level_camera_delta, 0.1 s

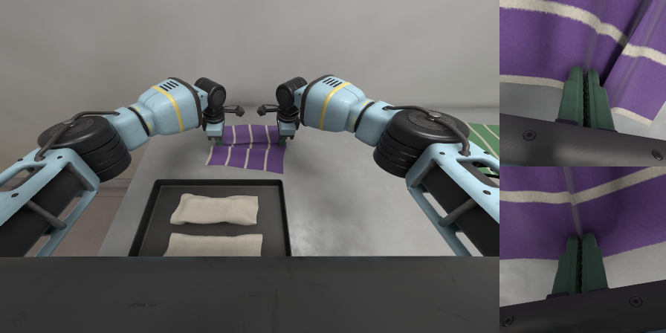R 121 496 461, 0 100 0, -1 0 100, 2. L -114 496 456, 0 100 0, 0 0 -100, 3. Base. Head 0 55. Camera 1310, 0 82 57, 100 0 0

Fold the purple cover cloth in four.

R501499500500500500501 L499499500500500500501 B500500500 E500500
